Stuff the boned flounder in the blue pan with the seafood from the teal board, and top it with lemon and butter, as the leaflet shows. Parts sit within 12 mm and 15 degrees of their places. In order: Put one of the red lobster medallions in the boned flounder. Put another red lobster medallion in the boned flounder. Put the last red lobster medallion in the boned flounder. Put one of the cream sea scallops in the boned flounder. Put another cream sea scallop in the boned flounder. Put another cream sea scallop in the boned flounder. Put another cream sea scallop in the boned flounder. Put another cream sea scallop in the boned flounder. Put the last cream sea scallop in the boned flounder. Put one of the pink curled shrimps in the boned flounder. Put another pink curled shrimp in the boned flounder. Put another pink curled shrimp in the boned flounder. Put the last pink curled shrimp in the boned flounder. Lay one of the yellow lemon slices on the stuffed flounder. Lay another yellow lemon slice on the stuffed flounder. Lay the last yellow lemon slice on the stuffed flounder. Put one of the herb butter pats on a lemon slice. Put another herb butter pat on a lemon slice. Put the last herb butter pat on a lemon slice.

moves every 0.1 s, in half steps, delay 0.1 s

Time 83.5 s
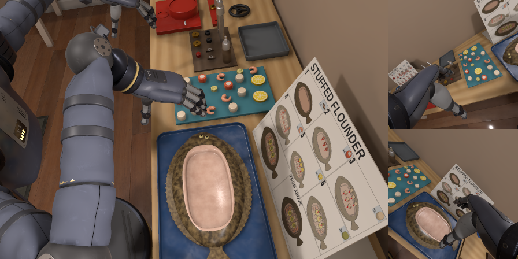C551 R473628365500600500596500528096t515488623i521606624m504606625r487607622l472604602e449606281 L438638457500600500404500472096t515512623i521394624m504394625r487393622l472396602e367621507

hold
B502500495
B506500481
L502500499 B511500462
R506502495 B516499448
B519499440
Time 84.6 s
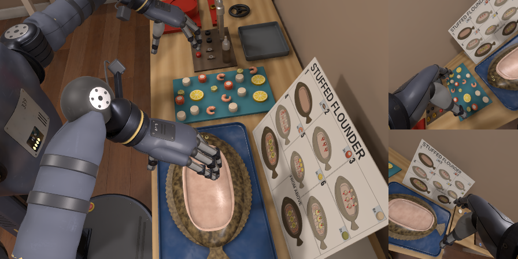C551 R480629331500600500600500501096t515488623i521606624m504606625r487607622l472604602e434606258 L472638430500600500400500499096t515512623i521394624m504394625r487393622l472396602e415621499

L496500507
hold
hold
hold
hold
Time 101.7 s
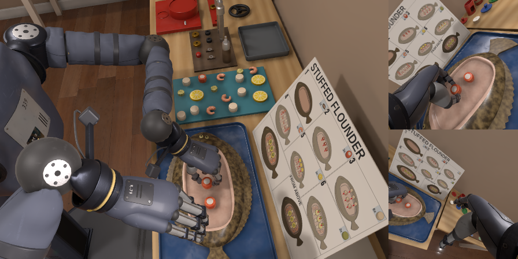C551 R473629306500600500600500501096t515488623i521606624m504606625r487607622l472604602e413613241 L486692358500600500403500524014t515473624i515434625m507455563r490457556l478459551e452650445

L500514500
L500506500
hold
hold
L500502500t500495499i501505499
Lt501500500i500501500
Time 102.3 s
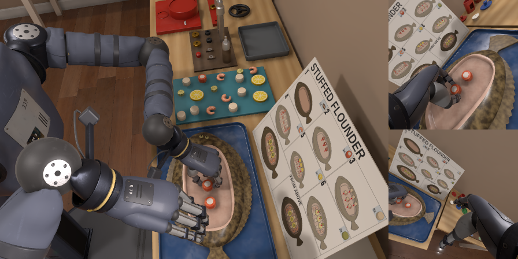C551 R473629306500600500600500501096t515488623i521606624m504606625r487607622l472604602e413613241 L486696359500600500403500524014t515473624i515434625m507455563r490457556l478459551e451652445

L498498499t500501500i500498500
L498494499t500503500i500497500
L500480500t500504500i500496500
L500464506t500505500i500495500m500501503r500501502l500501502
L498456527t500504500m500501507r500504503l501503503e502472528
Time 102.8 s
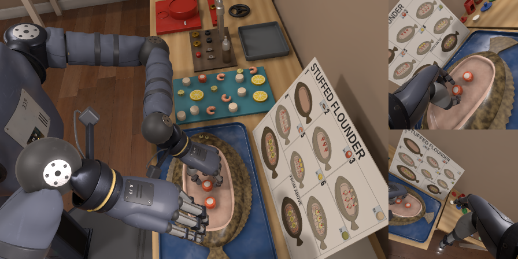C551 R473629306500600500600500501096t515488623i521606624m504606625r487607622l472604602e413613241 L486693359500600500403500524020t515477624i515429625m507455563r490457556l478459551e451652445

L499456552m500502507r500501505l501502505
L500464577i500499500m499500506r500501503
L498476596m499500505r500499505
L499482602l500500502
L497488601r500499503e453484594
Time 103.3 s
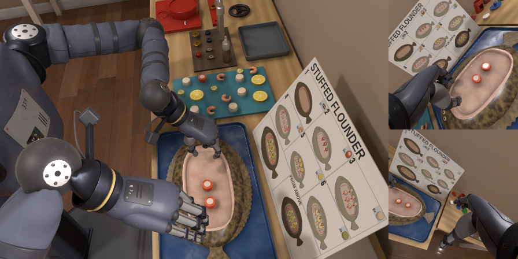C551 R473629306500600500600500501096t515488623i521606624m504606625r487607622l472604602e413613241 L486683377501600500403501524024t515480624i515426625m506457573r490459563l479461556e448646460

L497490601r500500502l500500502e447478593
L499494602
L499496602r500501501l500500502
L499498602r500501501
L499500602
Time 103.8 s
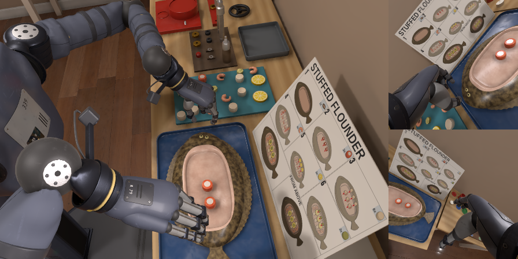C551 R473629306500600500600500501096t515488623i521606624m504606625r487607622l472604602e413613241 L485681405501600500403501524024t515480624i515426625m506457573r490459565l478461559e432642484

L497502601l501500500
L497502601
L499504602e420474549
L498506604e420470543
L499508602
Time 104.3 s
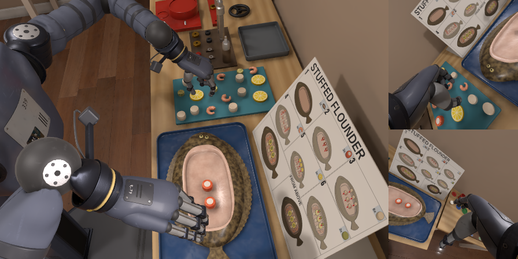C551 R473628306500600500600500501096t515488623i521606624m504606625r487607622l472604602e413613241 L484682434500600500403500524024t515480624i515426625m506457573r490460566l479461560e410637501

L499510602498500501500
L499512600
L498514589500500500500
L498516575
L499518552
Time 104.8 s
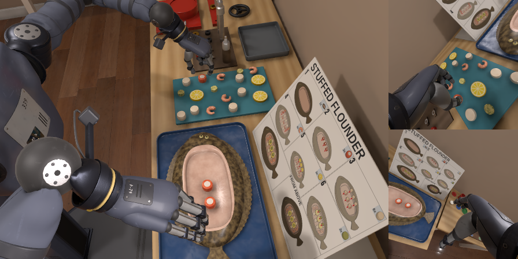C551 R473628306500600500600500501096t515488623i521606624m504606625r487607622l472604602e413613241 L483685458500600499403500524024t515480624i515426625m506457573r490460566l479461560e392631507

L500516529
L500510513
hold
hold
hold
hold
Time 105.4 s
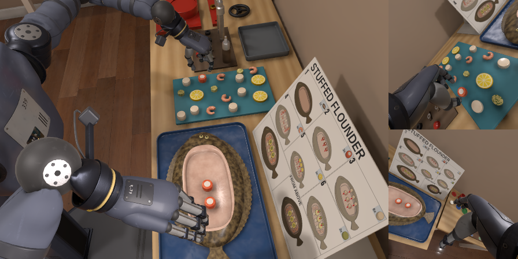C551 R473628306500600500600500501096t515488623i521606624m504606625r487607622l472604602e413613241 L483688466500600500403500524024t515480624i515426625m506457573r490460566l479461560e389630508

L499518498
L499536498
L500540500
L500536500
L500524500
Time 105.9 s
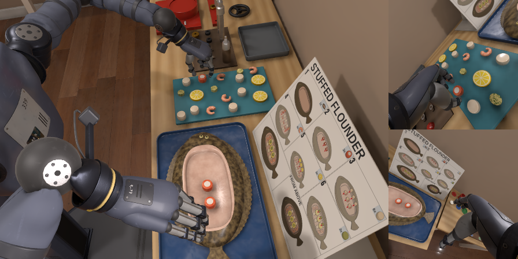C551 R473628306500600500600500501096t515488623i521606624m504606625r487607622l472604602e413613241 L483695466500600499403500524024t515480624i515426625m506457573r490460566l479461560e389631508

L500514500
L500506500
hold
hold
Lt500495500i500505500
hold
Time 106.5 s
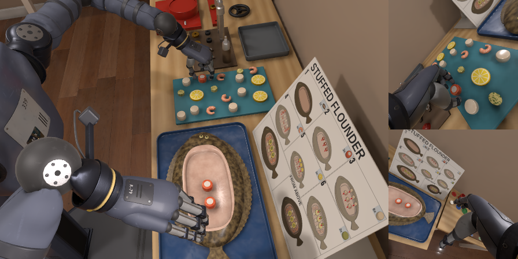C551 R473628306500600500600500501096t515488623i521606624m504606625r487607622l472604602e413613241 L483698466500600499403500524024t515480624i515426625m506457573r490460566l479461560e390632508

Lt500495500i500505500
Lt500496500i500505500
Lt500496500i500505500
Lt500496500i500505500
Lt500497499i500504499
L500502500502500501500t500493498i501508498m500499498r500500498l500500498
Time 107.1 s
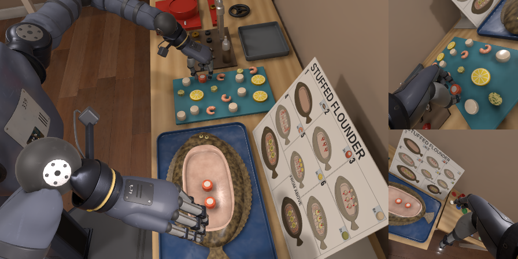C551 R473628306500600500600500501096t515488623i521606624m504606625r487607622l472604602e413613241 L483698466500600500403500524015t515474625i515432626m506457573r490460566l479461560e390632508

Lt501489497i502511497m500500497r500500497
Lm500500497r500500497l501500497
L498494499t501488497i501511497m500500497r500500497
L498484499m500500497r500500497l501499497
L500470494m500500497r500500497
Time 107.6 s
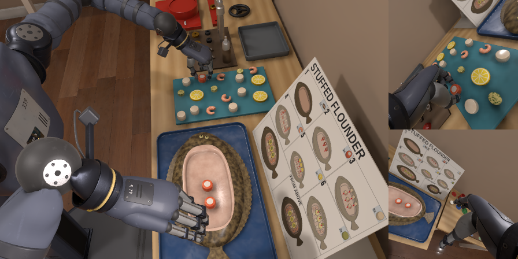C551 R473629306500600500600500501096t515488623i521606624m504606625r487607622l472604602e413613241 L483697466500600500403500524013t515473624i515433625m506457569r490460562l479461556e390632508

L502456480
L501452456m500500497r500499497l500500498
L500458429
L502468411m500500497r500499498l500500498
L500476402500502500500e560512481
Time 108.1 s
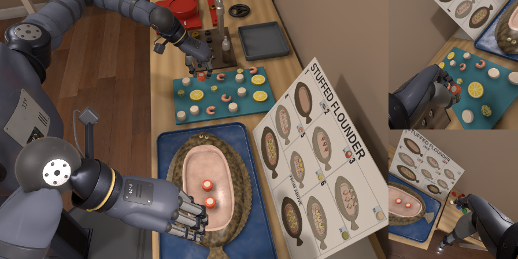C551 R473628306500600500600500501096t515488623i521606624m504606625r487607622l472604602e413613241 L483687454500600500403500524013t515473624i515433625m506457565r491459558l479460553e393632507

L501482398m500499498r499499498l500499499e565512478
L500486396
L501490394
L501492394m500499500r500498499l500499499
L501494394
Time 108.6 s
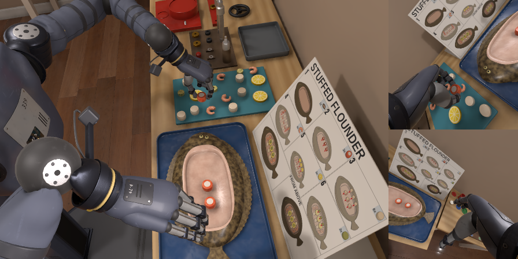C551 R473628306500600500600500501096t515488623i521606624m504606625r487607622l472604602e413613241 L484682425500600500403500525013t515473624i515433625m506456563r490458556l478459551e412637500

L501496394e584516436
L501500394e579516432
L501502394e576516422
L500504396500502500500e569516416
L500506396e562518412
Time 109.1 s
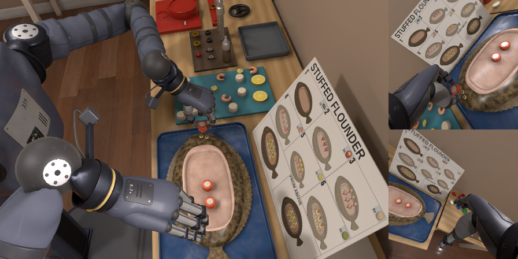C551 R473628306500600500600500501096t515488623i521606624m504606625r487607622l472604602e413613241 L484682399500600500403500525014t515473624i515433625m506455563r490457556l478458551e434642482

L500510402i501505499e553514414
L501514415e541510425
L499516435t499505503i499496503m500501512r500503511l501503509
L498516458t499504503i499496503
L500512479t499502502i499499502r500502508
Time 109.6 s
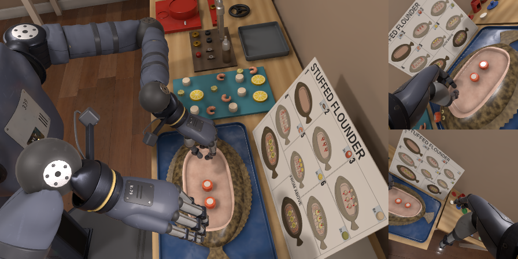C551 R473629306500600500600500501096t515488623i521606624m504606625r487607622l472604602e413613241 L484686373500600501403499525000t516464623i516441625m506457570r490459562l479461556e448646460

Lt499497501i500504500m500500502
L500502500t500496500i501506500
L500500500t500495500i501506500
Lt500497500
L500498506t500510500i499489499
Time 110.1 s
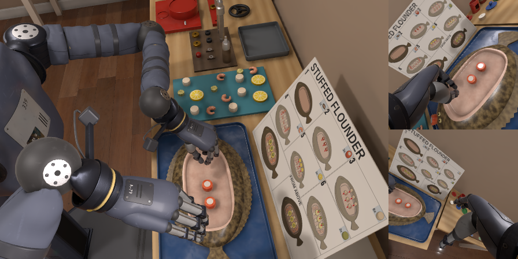C551 R473628306500600500600500501096t515488623i521606624m504606625r487607622l472604602e413613241 L485687371500600500403500525000t515462624i516446626m506456574r490460566l479461560e449647458

L499496516t500519500i498479500
L502494530t500519500i499480500
L503496545i499488500
L502498561
L504498576
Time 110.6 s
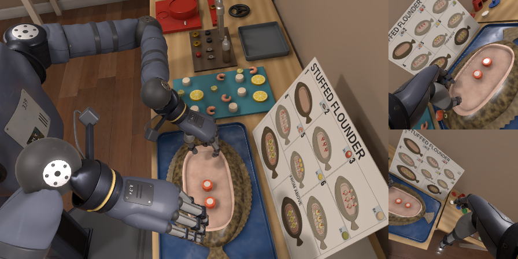C551 R473629306500600500600500501096t515488623i521606624m504606625r487607622l472604602e413613241 L485686378500600500403500525024t515480625i515426626m506456574r490460566l479461560e446647463

L504498583
L504500585e451486571
L504502578e454480563
L505502568
L503504551
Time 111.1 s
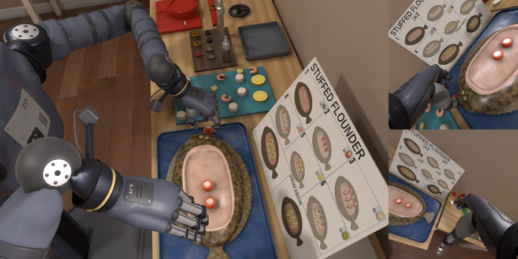C551 R473629306500600500600500501096t515488623i521606624m504606625r487607622l472604602e413613241 L486686401500600500403500525027t515482624i515425626m506456574r490460566l479461560e434644482

L502506534
L502504520
L502502509
hold
hold
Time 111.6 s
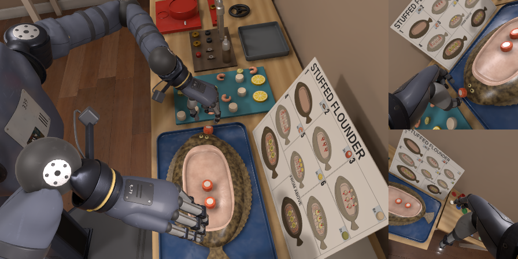C551 R473628306500600500600500501096t515488623i521606624m504606625r487607622l472604602e413613241 L487687408500600500403500525027t515482624i515425626m506456574r490460566l479461560e428643488

L501508504486500506500
L503516509472500510500
L506524514466500511500
L507530512463500512500
L503532509463500512500
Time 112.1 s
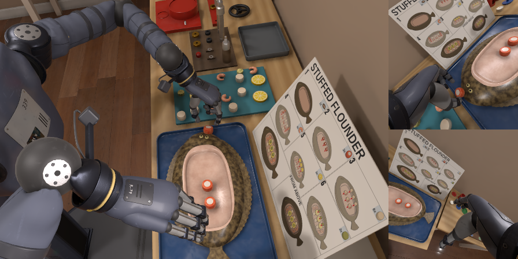C551 R473628306500600500600500501096t515488623i521606624m504606625r487607622l472604602e413613241 L487691409493598480403498526027t515482624i515425626m506456574r490460566l479461560e422644492

L502532507467500511500
L501528504474500509500
L501524502484500506500
L501518502
L500512500498500499500
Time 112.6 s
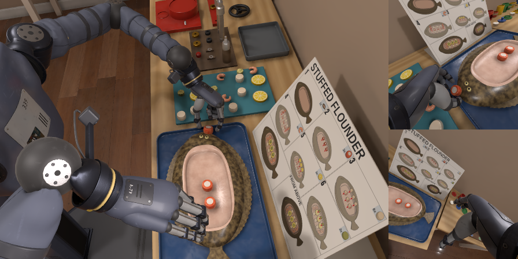C551 R473628306500600500600500501096t515488623i521606624m504606625r487607622l472604602e413613241 L487698410485590458404497527027t515482624i515425626m506456574r490460566l479461560e416648495

hold
hold
hold
Lt499493500i500507500
hold
Li500507500
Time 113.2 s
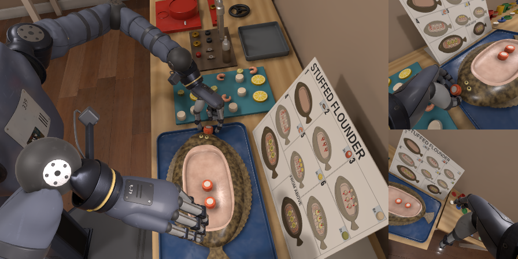C551 R473629306500600500600500501096t515488623i521606624m504606625r487607622l472604602e413613241 L488699409486589457404497527024t515480625i515426626m506456574r490460566l479461560e416649495

Lt500495500i500507500
Lt500495500i500507500
Lt500499499i500504499
Lt501494498i501508497m500500499r500500499l500499499
Lt501489497i502511496m500500497r500500497l500500497
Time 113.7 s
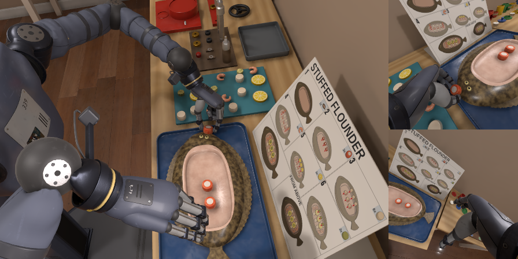C551 R473628306500600500600500501096t515488623i521606624m504606625r487607622l472604602e413613241 L488699409486589458404497527015t515475625i515434626m506457574r490460566l479461560e416649495

L500496500t501487497i502511497l501500497
L500486500m500500497r500500497l501499497
L498472499m500500497r500500497l501499497
L499460496m500500497r500500497
L498454479504500499500m500500497r500500497l500500498
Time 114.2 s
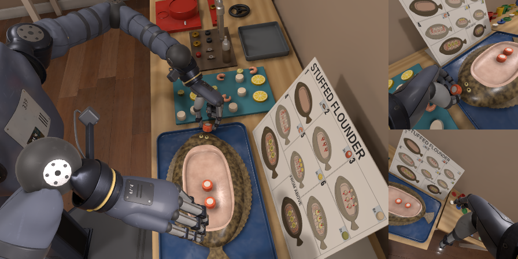C551 R473629306500600500600500501096t515488623i521606624m504606625r487607622l472604602e413613241 L487695409486589457404497527014t515474624i515434625m507456569r490460561l479460555e415648495

L495454455514500496500e537486480
L495458434521500494500m500500497r500499497l500500498e557490463
L494468417526500491500e574498443
L492480410528500490500m500500497l500499499e583498427
L490488407528500490500m500499498r499499499l500499499
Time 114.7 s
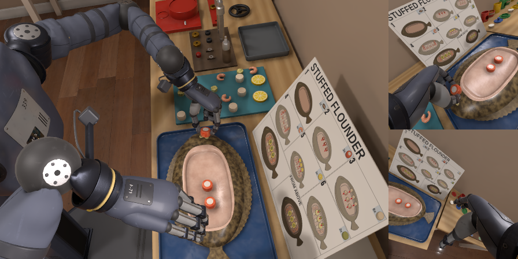C551 R473628306500600500600500501096t515488623i521606624m504606625r487607622l472604602e413613241 L486686396490595470403498526014t515474624i515434625m507456565r490459558l479460552e427645487

L492494410528502490500
L492502416528502490500
L493510433524500490500m500499499r500499499l500499499
L495516455516500494500
L496514478509500497500
